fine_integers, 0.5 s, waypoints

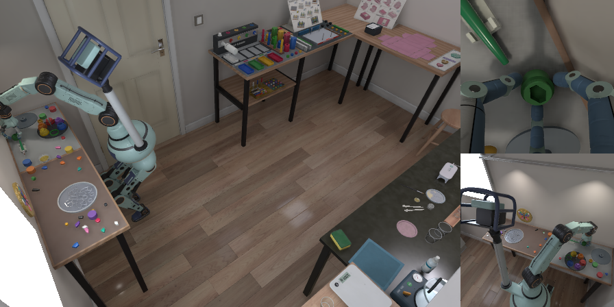R 502 -306 26, 10 0 -99, 50 -87 5, 47, tips 0 -30 147, 27 16 147, -28 16 147. Base. Camera 294 1712 1411, -42 -56 -71, -80 59 1
50236,-30552,2632,30061,8014,1506,4697,0,-3038,14704,2729,1602,14694,-2810,1620,14672,0,0,0

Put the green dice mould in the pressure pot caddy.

50236,-30552,2432,30052,8007,1523,2461,0,-2212,14527,1907,1070,14437,-2077,1142,14524,-7,-16,-1
